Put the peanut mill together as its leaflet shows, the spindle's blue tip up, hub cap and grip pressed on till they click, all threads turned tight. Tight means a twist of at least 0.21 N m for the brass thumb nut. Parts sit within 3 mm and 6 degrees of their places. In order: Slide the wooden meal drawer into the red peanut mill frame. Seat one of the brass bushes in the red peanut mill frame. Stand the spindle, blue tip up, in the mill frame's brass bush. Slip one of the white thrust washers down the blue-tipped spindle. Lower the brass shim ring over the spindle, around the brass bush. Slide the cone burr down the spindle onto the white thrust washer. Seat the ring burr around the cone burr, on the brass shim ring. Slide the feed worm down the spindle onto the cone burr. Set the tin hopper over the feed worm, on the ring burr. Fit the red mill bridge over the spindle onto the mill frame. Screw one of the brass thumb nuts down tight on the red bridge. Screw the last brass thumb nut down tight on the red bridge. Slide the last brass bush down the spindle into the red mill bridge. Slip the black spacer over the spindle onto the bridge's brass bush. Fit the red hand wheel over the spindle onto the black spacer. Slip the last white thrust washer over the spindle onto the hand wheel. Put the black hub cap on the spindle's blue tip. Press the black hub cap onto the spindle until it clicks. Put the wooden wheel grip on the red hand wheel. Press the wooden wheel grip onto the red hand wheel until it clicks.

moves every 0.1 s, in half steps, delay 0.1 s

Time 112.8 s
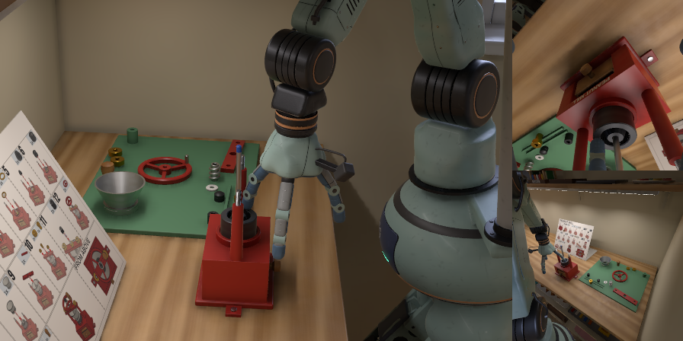C526 R516640493500600500405500470142t500418647i571541647m429541646e561524545

R529468525498502499500t500512500i489494500m511494500
R539478556500506500500t500512500i490494500m510494500
R537494587500508500500t500509500i490495500m510494500
R522506601501508498500t500506500i490494500m510494500
R507512605501508498500t500505500i490494500m510494500
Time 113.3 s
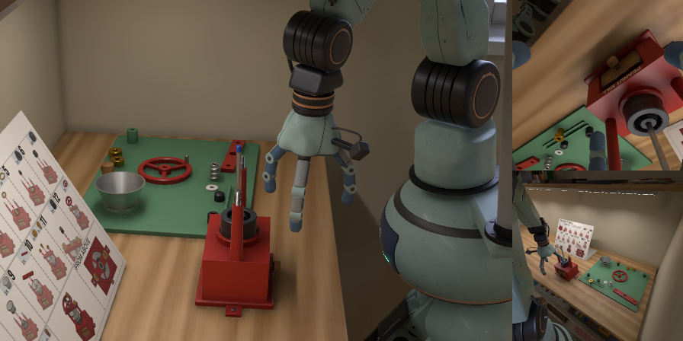C526 R524636507500600499403499474117t500432647i558533647m443533647e572519558

R495516606501510498500t500505500i490494500m510494500
R488516604501510498500t500507500i490494500m510494500
R481516604502508501500t500508500i490494500m510494500
R477518603502508501500t500509500i490494500m510494500
R471518601503508500500t500509500i490494500m510494500
